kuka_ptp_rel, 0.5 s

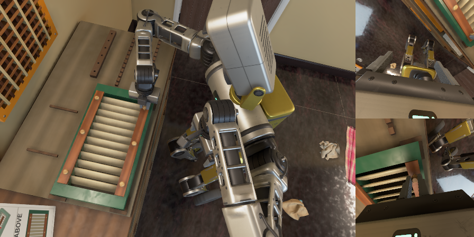R joints 79 54 -77 132 -92 97 16, 320 -178 97, 0 0 -100, -88 48 0, 16. L joints 127 37 -78 131 -45 94 -81, 216 103 285, 0 0 -100, 0 -100 0, 110. Torso joints 370. Base. Camera 436 297 950, -24 -40 -89, -95 30 12

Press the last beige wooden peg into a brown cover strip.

R: PTP_REL {A1 -2.72, A2 0.06, A3 -1.86, A4 -0.31, A5 -3.90, A6 -2.03, A7 -0.53}
R: GRIP(0.0)
L: PTP_REL {A1 -0.03, A2 -0.03, A3 -0.02, A4 -0.09, A5 -0.03, A6 0.04, A7 -0.05}
